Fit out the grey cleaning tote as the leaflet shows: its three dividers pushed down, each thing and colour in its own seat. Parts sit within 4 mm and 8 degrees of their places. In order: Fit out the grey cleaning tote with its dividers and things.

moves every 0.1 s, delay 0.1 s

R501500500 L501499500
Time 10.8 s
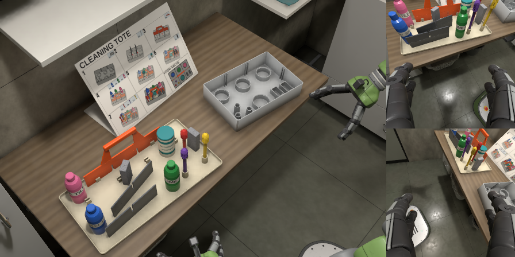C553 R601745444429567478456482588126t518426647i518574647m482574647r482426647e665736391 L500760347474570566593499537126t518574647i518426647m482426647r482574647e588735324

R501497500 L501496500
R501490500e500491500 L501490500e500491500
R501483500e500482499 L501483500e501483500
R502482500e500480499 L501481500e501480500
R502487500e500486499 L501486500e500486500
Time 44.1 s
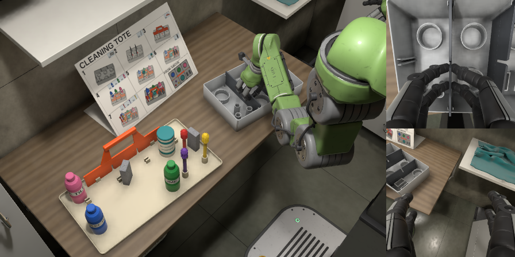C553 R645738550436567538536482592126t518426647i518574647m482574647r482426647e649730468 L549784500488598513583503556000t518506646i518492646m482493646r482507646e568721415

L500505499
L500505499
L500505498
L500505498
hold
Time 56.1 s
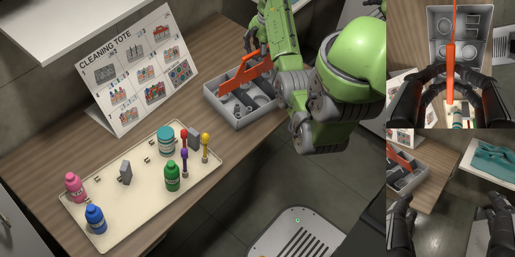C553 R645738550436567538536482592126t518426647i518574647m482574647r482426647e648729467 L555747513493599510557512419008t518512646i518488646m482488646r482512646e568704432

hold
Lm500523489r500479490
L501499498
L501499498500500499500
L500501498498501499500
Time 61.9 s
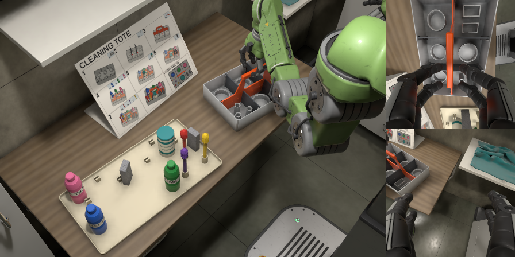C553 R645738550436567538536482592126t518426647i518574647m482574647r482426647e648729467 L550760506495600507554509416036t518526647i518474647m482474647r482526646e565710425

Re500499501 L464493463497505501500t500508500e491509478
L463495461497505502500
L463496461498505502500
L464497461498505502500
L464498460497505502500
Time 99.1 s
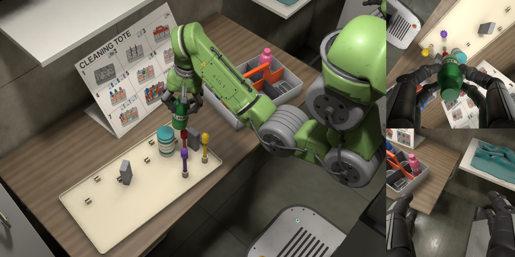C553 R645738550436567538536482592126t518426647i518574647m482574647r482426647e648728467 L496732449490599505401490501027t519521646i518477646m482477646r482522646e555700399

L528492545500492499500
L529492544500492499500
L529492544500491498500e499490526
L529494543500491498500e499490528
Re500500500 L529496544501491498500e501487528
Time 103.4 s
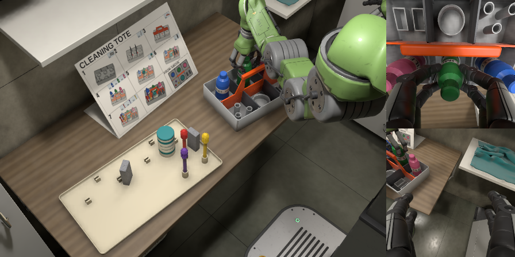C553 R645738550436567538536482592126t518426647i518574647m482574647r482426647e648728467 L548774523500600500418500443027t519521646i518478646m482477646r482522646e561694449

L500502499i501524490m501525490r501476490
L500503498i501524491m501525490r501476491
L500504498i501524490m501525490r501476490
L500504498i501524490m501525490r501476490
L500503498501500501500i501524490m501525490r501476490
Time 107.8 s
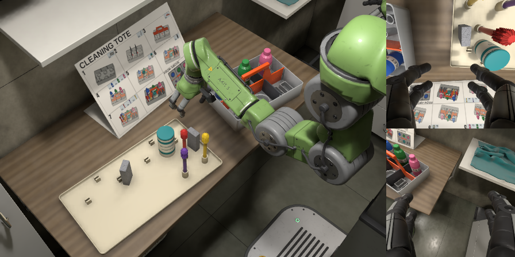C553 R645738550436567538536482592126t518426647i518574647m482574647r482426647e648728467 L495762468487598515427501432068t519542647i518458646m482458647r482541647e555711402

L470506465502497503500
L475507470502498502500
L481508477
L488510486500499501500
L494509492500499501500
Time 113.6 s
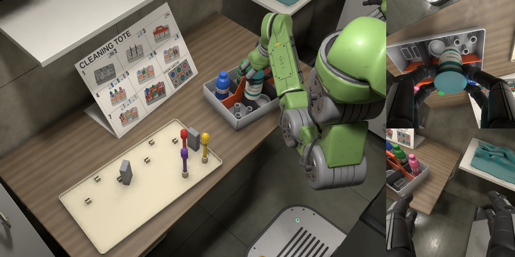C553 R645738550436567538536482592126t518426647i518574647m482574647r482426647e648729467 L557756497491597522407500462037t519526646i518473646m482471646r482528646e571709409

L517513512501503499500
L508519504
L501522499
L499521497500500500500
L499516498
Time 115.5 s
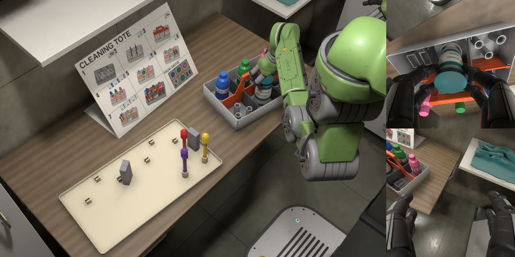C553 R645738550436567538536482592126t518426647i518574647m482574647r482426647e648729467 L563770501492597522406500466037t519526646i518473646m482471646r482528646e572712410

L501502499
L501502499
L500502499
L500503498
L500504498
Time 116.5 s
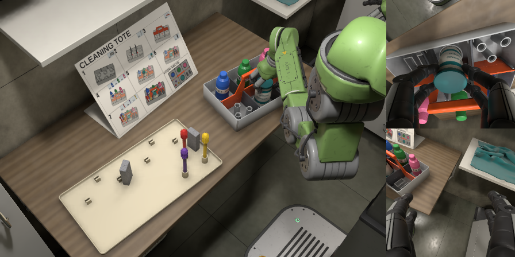C553 R645738550436567538536482592126t518426647i518574647m482574647r482426647e648729467 L563774501492597522406500466037t519526646i518473646m482471646r482528646e572714410

L500503498
L500503498
L500504499
L500504499t499486495i501522493m501524492r501475491
L500502498i501522493m501524492r501475491
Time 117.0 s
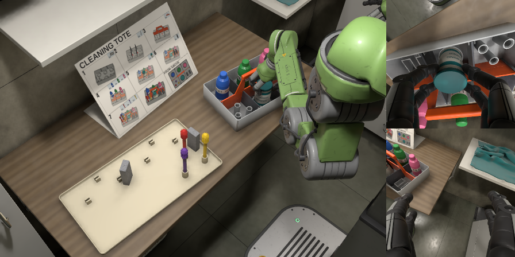C553 R645738550436567538536482592126t518426647i518574647m482574647r482426647e648729467 L563777501492597522406500466037t519526646i518473646m482471646r482528646e572714410

Li501522493m501524492r501475491
Li501522493m501524492r501475491
Li501522493m501524492r501475491
Li501522493m501524492r501475491
Li501522493m501524492r501475491
L500500499t499490497i501517495m501519495r501481494
Lt500496499i500506499m500507499r500493499
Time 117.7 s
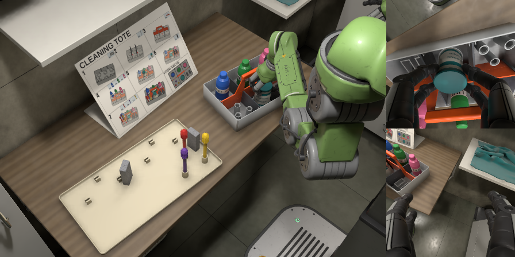C553 R645738550436567538536482592126t518426647i518574647m482574647r482426647e648729467 L563777501492597522406500466037t519526646i518473646m482471646r482528646e572715410

Lt500501500i500499500m500499500r500501500
Lt500501500i500499500m500499500r500501500
Lt500501500i500498500m500498500r500501500
Lt500502500i500498500m500498500r500501500
Lt500507500i500494500m500495500r500505500
Lt499510500i500492500m500492500r500508500
Lm500495500
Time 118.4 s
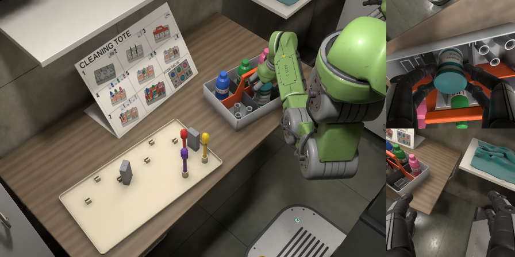C553 R645738550436567538536482592126t518426647i518574647m482574647r482426647e648729467 L563778501492597522406500466052t519534646i518466646m482465647r482534647e572715410

Lr500503500
L500498499
L500492499
L500484499i500500501
L500479498500501500500
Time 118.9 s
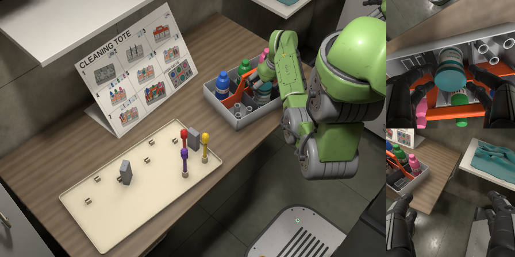C553 R645738550436567538536482592126t518426647i518574647m482574647r482426647e648729467 L563774501492597522406500466060t518538646i518462646m482462647r482538647e572714410

L499478496499502500500t500499501m500501500r500499500
L493483488498504500500
Re500499500 L487490478496507499500t500499500e496502489
L480496471495511499500
L475499469494514499500
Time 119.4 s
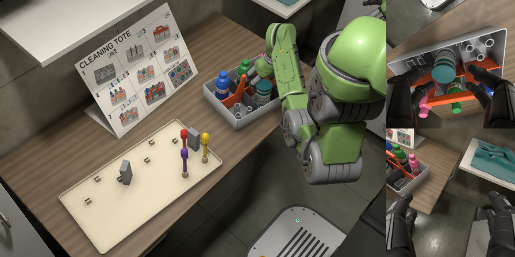C553 R645738550436567538536482592126t518426647i518574647m482574647r482426647e648728467 L558767493495598518403500476058t518537647i518463647m482463647r482537647e571713406

L471500471493515499500
L468500474493516499500
L466501477493517500500
L466501479493518501500
L466501480493517501500
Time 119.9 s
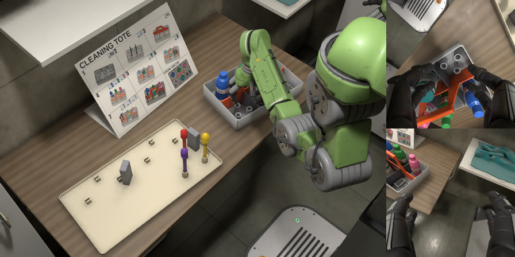C553 R645738550436567538536482592126t518426647i518574647m482574647r482426647e648728467 L543768481500600508400500503058t518537646i518463647m482463647r482537647e567713403

L467501480493517501500
L467501480494517502500
L466500480494517503500
L466500480494517503500
L467501481494517503500
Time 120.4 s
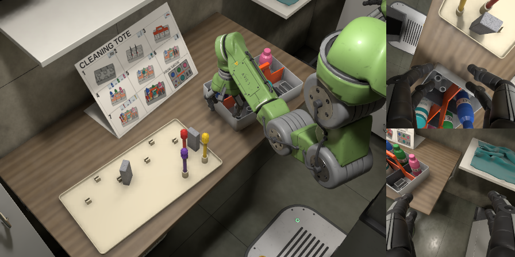C553 R645738550436567538536482592126t518426647i518574647m482574647r482426647e648728467 L523768469498600495408500538058t518537646i518463647m482463647r482537647e561713405

L468502481494517504500
L469502481495516504500
L472502483496514504500
L477504485497512503500
L484508489497509503500
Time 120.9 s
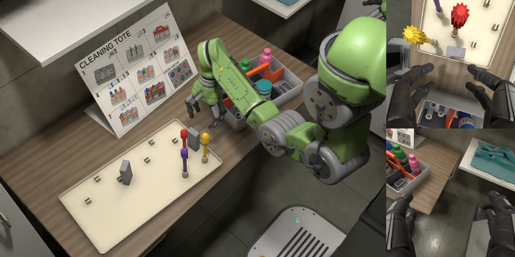C553 R645738550436567538536482592126t518426647i518574647m482574647r482426647e648728467 L508770460491599488422500562058t518537646i518463647m482463647r482537647e558715404

L490509493498506502500
L495506496
L499502498
hold
hold
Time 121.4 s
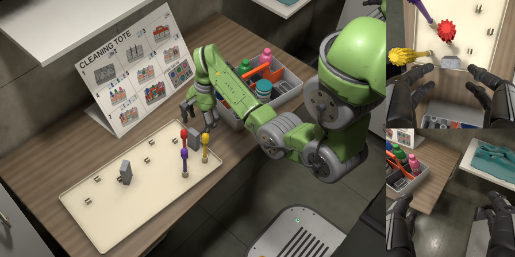C553 R645738550436567538536482592126t518426647i518574647m482574647r482426647e648728467 L505773458488598487425500566058t518537646i518463647m482463647r482537647e557717404

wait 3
L500501499
hold
hold
L501499499
hold
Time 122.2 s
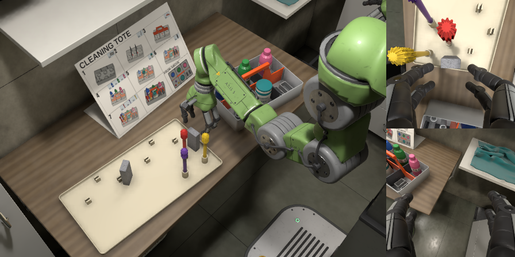C553 R645738550436567538536482592126t518426647i518574647m482574647r482426647e648728467 L505773458488598487425500566058t518537646i518463647m482463647r482537647e558717404

L500503498
L499511498501501500500
L500516498
L500516499
L500512499
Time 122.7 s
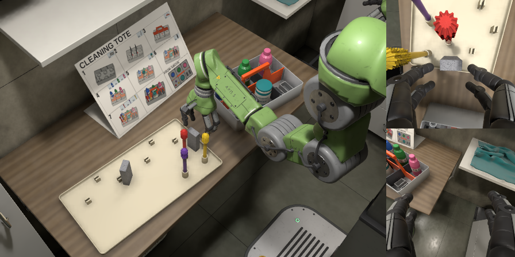C553 R645738550436567538536482592126t518426647i518574647m482574647r482426647e648728467 L505779458489599487426500567058t518537646i518463647m482463647r482537647e558719404

L500506499
hold
hold
Lt500495500i500506500m500506500r500494500
Lt500489500i500511500m500511500r500489500
Lt500488500i500512500m500512500r500488500
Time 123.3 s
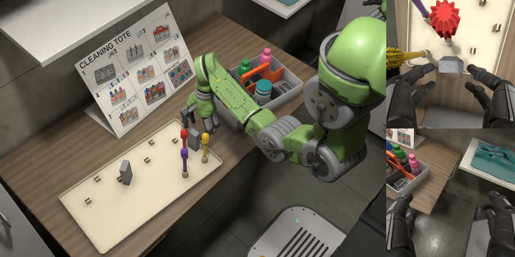C553 R645738550436567538536482592126t518426647i518574647m482574647r482426647e648728467 L505781458488599488426500567053t518534646i518465647m482466647r482534647e558719404

Lt500495500i500505500m500504500r500496500
Lt500496499i500507498m500507498r500493498
Lt500495498i500510497m500508497r500492497
Li500509497m500507498
Lt500494499i500509498m500505499r500495499
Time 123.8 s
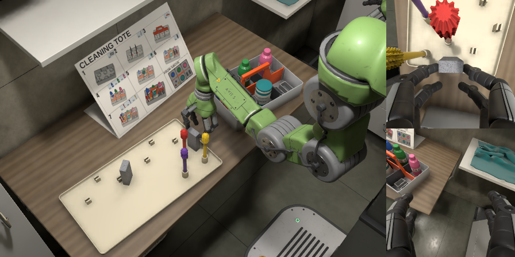C553 R645738550436567538536482592126t518426647i518574647m482574647r482426647e648728467 L505781458488599488426500567037t518527646i518474646m482480644r482520644e558719404

L500495498
L500488498
L501482499
L503479501
L509478506500501500500
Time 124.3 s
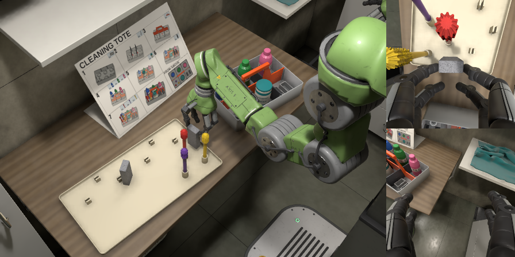C553 R645738550436567538536482592126t518426647i518574647m482574647r482426647e648728467 L506774459488599488426499567037t518526647i518474646m482482644r482518644e558717404

L518479512501501499500
L528481518502502499500
L535481523503503499500
L539481525503503499500
L541481527504503498500
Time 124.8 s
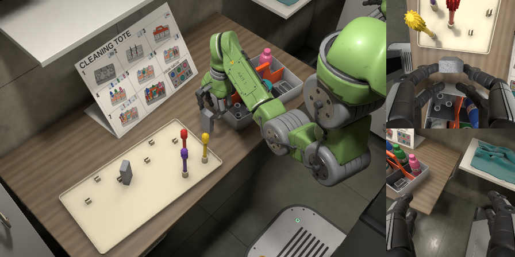C553 R645738550436567538536482592126t518426647i518574647m482574647r482426647e648728467 L520764469488599492429497570037t518526647i518474646m482482644r482518644e562713406

L542482527504503498500
L541481527504503498500
L541481527503503498500
L542482527504504497500
Re500499500 L542483527504504497500e508493516
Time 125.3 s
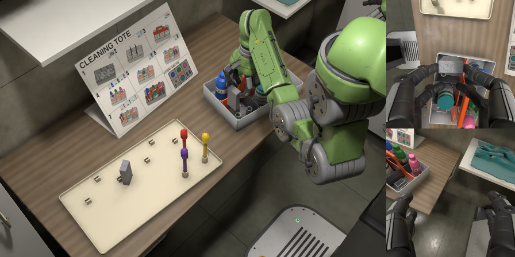C553 R645738550436567538536482592126t518426647i518574647m482574647r482426647e648728467 L540755484490600499432494573037t518526647i518474646m482482644r482518644e565709410

L542483527504503498500
L542484527504503498500
L543487527504504498500
L542492527504504498500
L540498526504504497500
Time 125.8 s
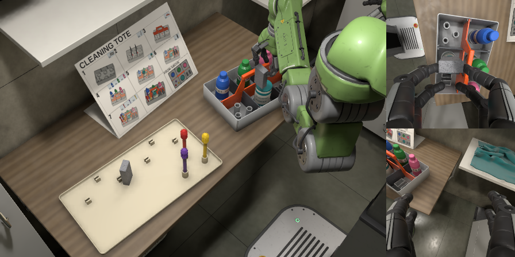C553 R645738550436567538536482592126t518426647i518574647m482574647r482426647e648728467 L565747501494600506438491578037t518526647i518474646m482482644r482518644e572703422

L536508523504503497500
L531520520505503498500
L524529515504503499500
L516534509504502499500
L509534504503501499500
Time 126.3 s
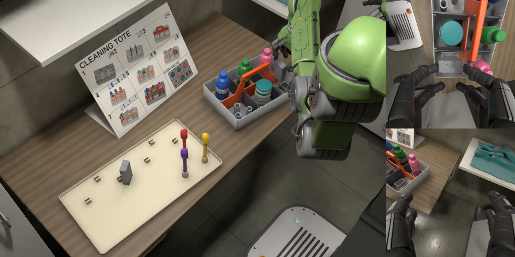C553 R645738550436567538536482592126t518426647i518574647m482574647r482426647e648728467 L581759512497599512441488580037t518526647i518474646m482482644r482518644e577706428

L503530500
L499524499
L498520498
L499513498
L500506498
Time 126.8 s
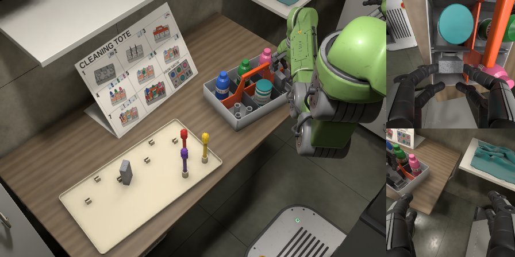C553 R645738550436567538536482592126t518426647i518574647m482574647r482426647e648728467 L581771512498599513442488580037t518526647i518474646m482482644r482518644e577711427

hold
hold
Lt500493498i500508498
L499500498
L499502498501500500500
L499504499
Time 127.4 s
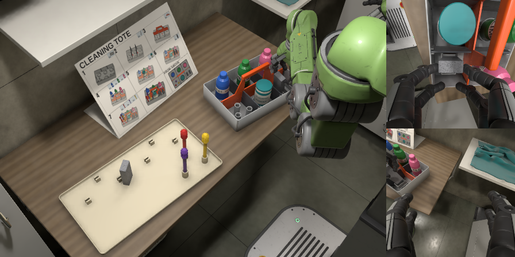C553 R645738550436567538536482592126t518426647i518574647m482574647r482426647e648728467 L581772512498599514442487580037t518526646i518473646m482482644r482518644e577711426

L499505498501500500500
L499503498
L499502497
L498500497
L497499496
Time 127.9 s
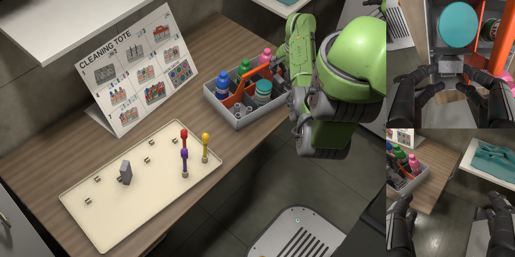C553 R645738550436567538536482592126t518426647i518574647m482574647r482426647e648728467 L580774512498599515442487580037t518526646i518473646m482482644r482518644e576712425

L496499495
L498500495499500501500
L502500497497500502500
L505500500496500503500
L505501502494500503500
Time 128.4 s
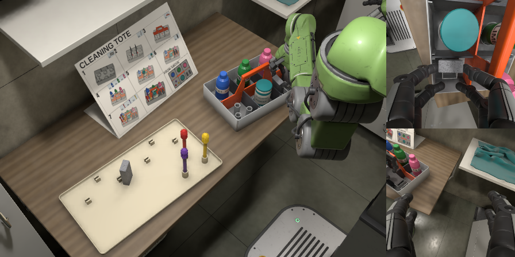C553 R645738550436567538536482592126t518426647i518574647m482574647r482426647e648728467 L580774511495599511442488581037t518526646i518473646m482482644r482518644e577711427

L504502503494500503500
L503502503494500503500
L503502503494500504500
L503502503494500503500
L504502503495500503500
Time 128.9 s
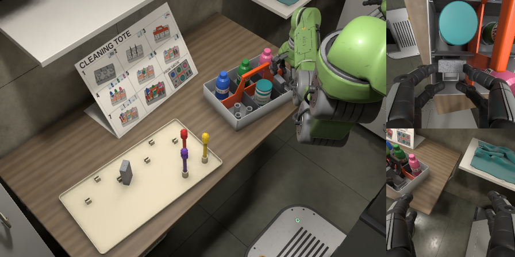C553 R645738550436567538536482592126t518426647i518574647m482574647r482426647e648728467 L582776513489599500443494582037t518526646i518473646m482482644r482518644e580706437

L503502503495500503500
L503503503495500503500
L503503503495500502500
L502503502497500501500
L501503501499500501500
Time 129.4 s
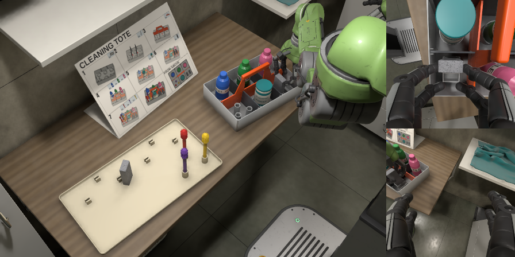C553 R645738550436567538536482592126t518426647i518574647m482574647r482426647e648728467 L583778515485598491443499582037t518526646i518473646m482482644r482518644e582699446

L501503500
L501503501
L500504501
L500504501
L500503499
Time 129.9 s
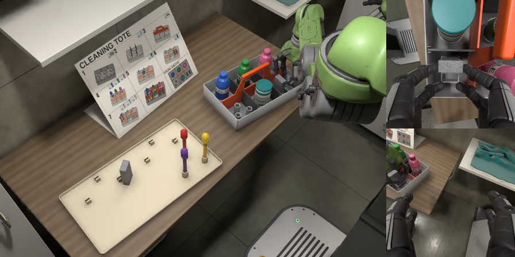C553 R645738550436567538536482592126t518426647i518574647m482574647r482426647e648728467 L583781516484598491443498582037t518526646i518473646m482482644r482518644e583698448

hold
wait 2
Lt500497499i500504499
Lt500500501i500501500
Lt500501500i500499500m500499500r500501500
Lt500501500i500498500m500498500r500502500
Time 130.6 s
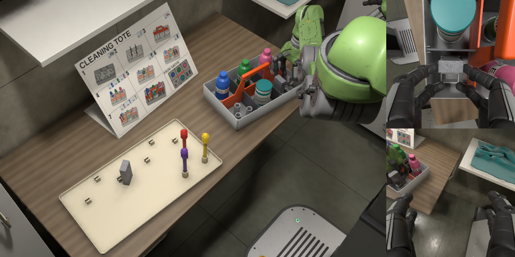C553 R645738550436567538536482592126t518426647i518574647m482574647r482426647e648728467 L583781516484598491443498582038t518527647i518473646m482482644r482518644e583698448

Lt500502499i500497500m500497500r500503500
Lt500503500i500497500m500496500r500504500
Lt500505500i500496500m500491501r500510501
Lt500503500i500498500m500490502r500510502
Lt500501500m500491502r500508502
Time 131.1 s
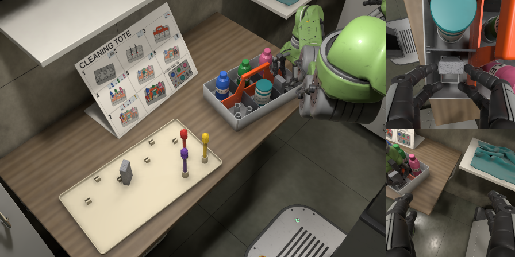C553 R645738550436567538536482592126t518426647i518574647m482574647r482426647e648728467 L583781516484598491443498582046t518531646i518469646m482477644r482523645e583699448

Lr500505501
L500495499
L500488499
L501481498500499500500
L502477496500498500500
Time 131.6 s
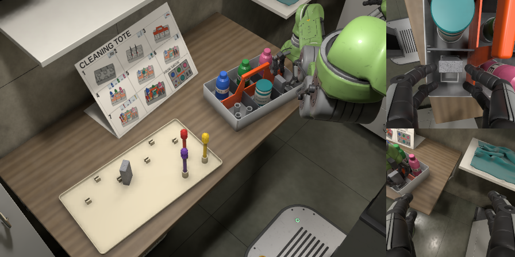C553 R645738550436567538536482592126t518426647i518574647m482574647r482426647e648728467 L584778517484598491443498582048t518532646i518468646m482469646r482531646e583698447

L503476491500495500500t500505500i500495500m500494500r500506500
L504478484501491499500
L502481480501489499500
L498484479500488499500
L492487480500487500500
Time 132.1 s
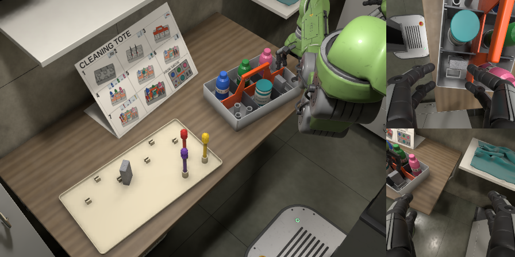C553 R645738550436567538536482592126t518426647i518574647m482574647r482426647e648728467 L585766510487599491432497573057t518536646i518464646m482463646r482537646e582699438

L486489480500486500500
L478490478500485499500
L471491477500483499500e485504481
L465492476500482499500e484505481
L462493476500481499500
